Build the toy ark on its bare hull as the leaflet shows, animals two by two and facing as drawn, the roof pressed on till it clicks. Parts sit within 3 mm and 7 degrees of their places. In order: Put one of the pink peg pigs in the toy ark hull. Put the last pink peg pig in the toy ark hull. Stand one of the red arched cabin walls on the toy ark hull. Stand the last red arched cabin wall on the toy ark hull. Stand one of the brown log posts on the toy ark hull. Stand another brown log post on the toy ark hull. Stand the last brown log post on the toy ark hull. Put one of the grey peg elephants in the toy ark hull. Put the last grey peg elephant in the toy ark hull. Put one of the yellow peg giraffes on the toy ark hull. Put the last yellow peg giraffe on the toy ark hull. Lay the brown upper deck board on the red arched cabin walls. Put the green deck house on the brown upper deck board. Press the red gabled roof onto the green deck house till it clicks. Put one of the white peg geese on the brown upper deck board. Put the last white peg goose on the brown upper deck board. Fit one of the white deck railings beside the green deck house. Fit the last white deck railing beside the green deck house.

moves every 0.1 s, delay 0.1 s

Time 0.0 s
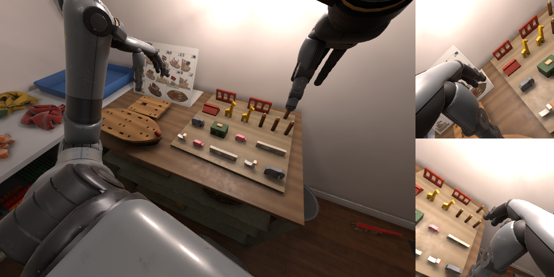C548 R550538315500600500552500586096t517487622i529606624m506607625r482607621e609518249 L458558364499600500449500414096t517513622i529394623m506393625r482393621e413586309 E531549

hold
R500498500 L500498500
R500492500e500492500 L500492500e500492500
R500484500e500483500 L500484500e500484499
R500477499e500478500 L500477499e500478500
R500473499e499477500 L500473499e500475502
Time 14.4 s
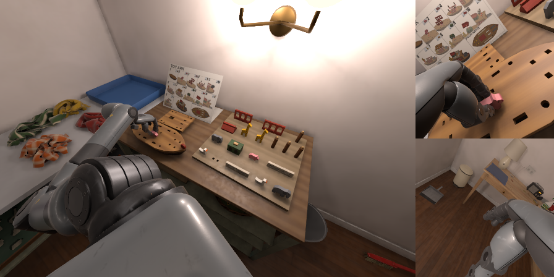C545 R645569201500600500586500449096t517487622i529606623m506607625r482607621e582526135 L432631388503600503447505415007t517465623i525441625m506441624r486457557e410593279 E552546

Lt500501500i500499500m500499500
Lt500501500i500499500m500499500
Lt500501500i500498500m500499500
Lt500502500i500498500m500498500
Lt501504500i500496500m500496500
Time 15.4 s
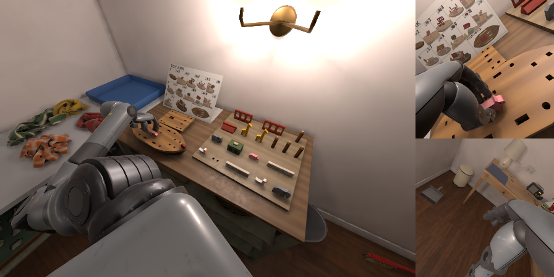C545 R645569201500600500586500449096t517487622i529606623m506607625r482607621e582526134 L432626388503600504447505415020t517471623i525435625m506435624r487459562e409592279 E552546

L525471502i500497500r500501504
L540482503t500502500
L551495503r500500502
L555501503500501500500e504502516
L555503501499501500500
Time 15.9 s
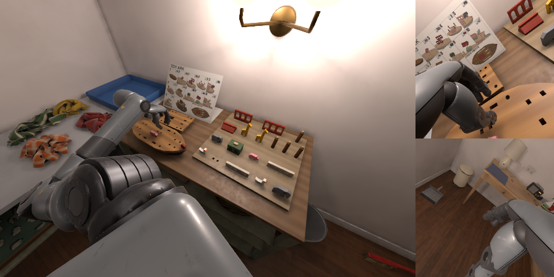C545 R645569201500600500586500449096t517487622i529606623m506607625r482607621e582526135 L454619389503600503447504415027t517475623i525432625m506432624r487460566e410591285 E552546

L555503499
L554503498
L554503497500501500500
L554503495
L554504493500501501500
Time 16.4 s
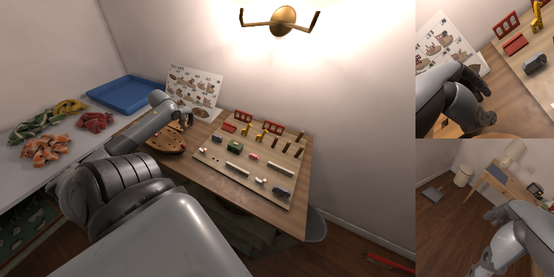C545 R645569201500600500586500449096t517487622i529606623m506607625r482607621e582526135 L481621388502600502446503416027t517475623i525432625m506432624r487460567e414593295 E552546

L554504491
L554503488
L553502486499501500500
L552503484
L551504482
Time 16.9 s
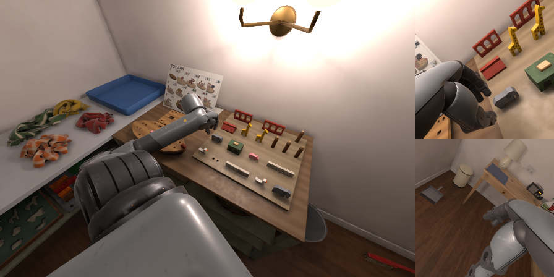C545 R645569201500600500586500449096t517487622i529606623m506607625r482607621e582526135 L511623382501600501446501416027t517475623i525432625m506432624r487460567e424597309 E552546

L551503480e526505522
L551502479500501500500
L549503477
L549504476499501500500
L548505475
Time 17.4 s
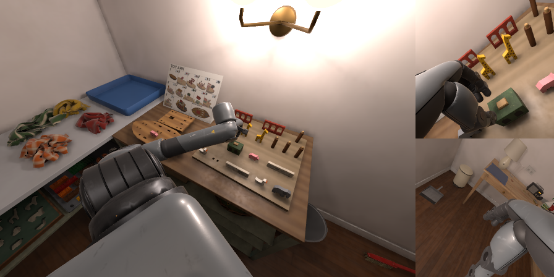C545 R645569201500600500586500449096t517487622i529606623m506607625r482607621e582526135 L538625370500600501445501416027t517475623i525432625m506432624r487460567e440601321 E552546

L546507474
L540513477500501500500
L532518482
L519521489
L508520495
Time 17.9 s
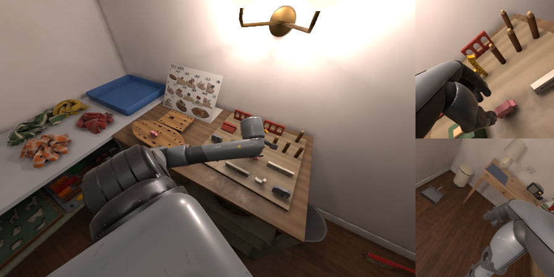C545 R645569201500600500586500449096t517487622i529606623m506607625r482607621e581526135 L560633359499600501444500417027t517475623i525432625m506432624r487460567e460608324 E552546

L502512498
hold
hold
hold
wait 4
L499507501499500500500
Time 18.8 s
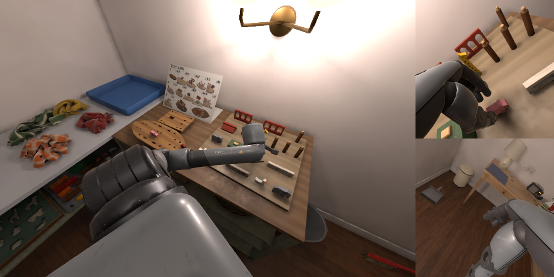C545 R645569201500600500586500449096t517487622i529606623m506607625r482607621e582526135 L561636358500600500444500417027t517475623i525432625m506432624r487460567e460608323 E552546

L498514501t500498500i500504500m500502500
L499515500t500495500i499506500m500505500e496501499
L499513500i499506500
Lt500496500i499506500m500505500
L500502500t500497500i499506499m500505500
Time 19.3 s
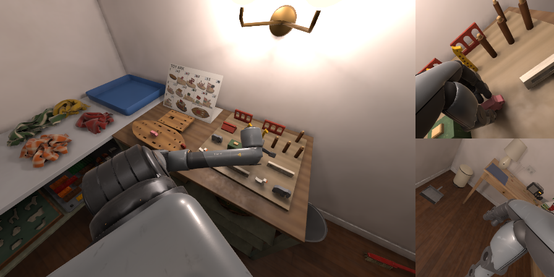C545 R645569201500600500586500449096t517487622i529606623m506607625r482607621e582526135 L561642358500600499444500417017t517471623i525437625m506436624r487460567e459609322 E552546

L500500500t500497500i499506499m500505500
Lt500496500i499506500m500505500
Lt500501500i500501500m500505500
Lt501487496i500506497m500505497r500500499
Lt503473489i499512494m500510494r500500497
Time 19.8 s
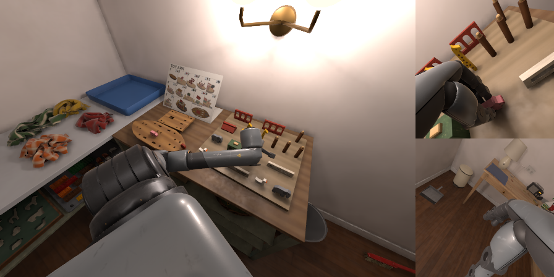C545 R645569201500600500586500449096t517487622i529606623m506607625r482607621e582526135 L561642358500600500444500417012t517470624i524442625m506442625r487460567e459609322 E552546

Lt505463482i499517492m500514491
L500499500t505466484m500515492r500500497
L500491500i498519492m500516492r500500497
L499480501r500500497
L495470503r500500497
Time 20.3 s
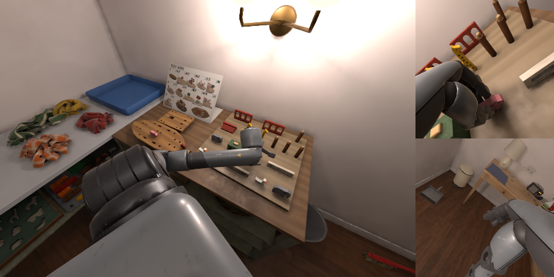C545 R645569201500600500586500449096t517487622i529606623m506607625r482607621e582526134 L561641358500600499444500417008t517466623i524442624m506442624r487460563e459609323 E552546

L489463507
L480461514499499500500r500499497
L471464520
L462476524
L456488528m500516491r500499498
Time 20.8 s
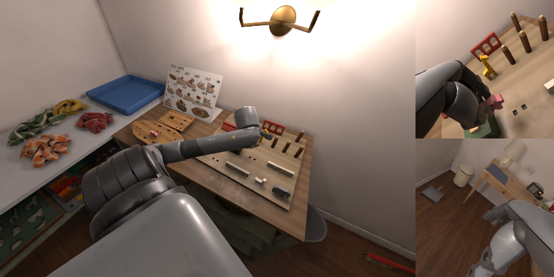C545 R645569201500600500586500449096t517487622i529606623m506607625r482607621e582526135 L550620365500600499445499417007t517466622i524442625m506442624r487459558e451602326 E552546

L453495529
L452499528
L452500526
L451500525501499500500
L450500523
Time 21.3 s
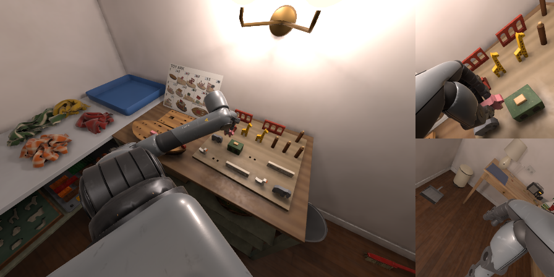C545 R645569201500600500586500449096t517487622i529606623m506607625r482607621e582526135 L524618380500600499445499417007t517466622i524442625m506442624r486458556e433598318 E552546

L449501521
L448501519
L447500516
L447500514
L446500511500499501500
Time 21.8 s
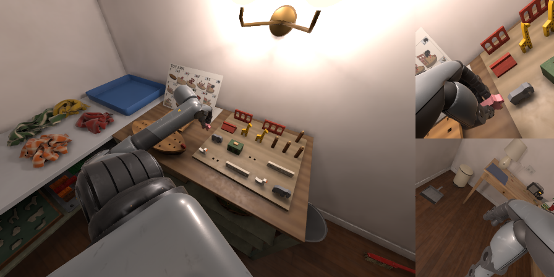C545 R645569201500600500586500449096t517487622i529606623m506607625r482607621e582526135 L495619391501600499445500417007t517466622i524442625m506442624r486458556e422596307 E552546

L446500509
L446500507
L445500506
L445501504
L446502502
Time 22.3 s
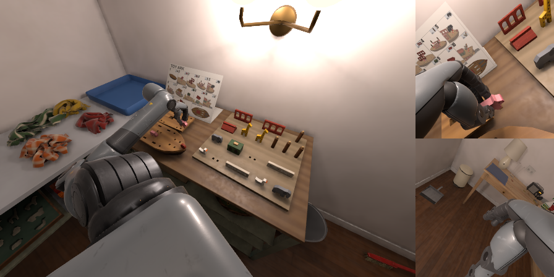C545 R645569201500600500586500449096t517487622i529606623m506607625r482607621e582526135 L465619395500600500445500416007t517466622i524442625m506442624r486458556e415594296 E552546

L447503501
L451507501
L458510501
L471513500
L484515500
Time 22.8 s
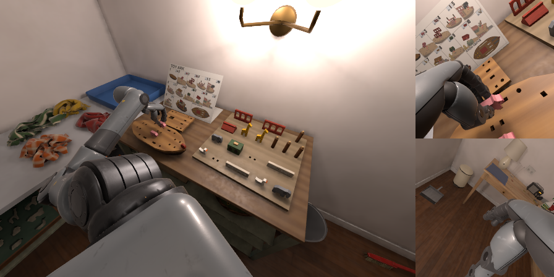C545 R645569201500600500586500449096t517487622i529606623m506607625r482607621e582526135 L439622396500600499445500416007t517466622i524442625m506442624r486458556e412593290 E552546

L494510500
Lt505468485i498520490r500499500
hold
L500500500500499500500
hold
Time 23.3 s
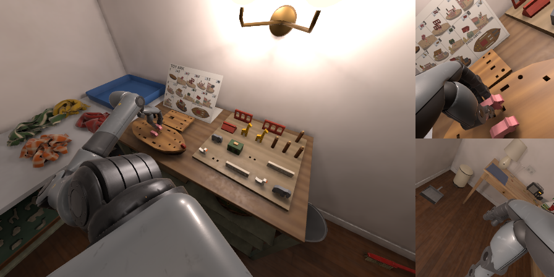C545 R645569201500600500586500449096t517487622i529606623m506607625r482607621e582526135 L437625396500600499445500416007t517466623i524442624m506442624r486457556e412593290 E552546

hold
hold
L500501500
L500503500500501501500
L500504500
L500504500501500501500
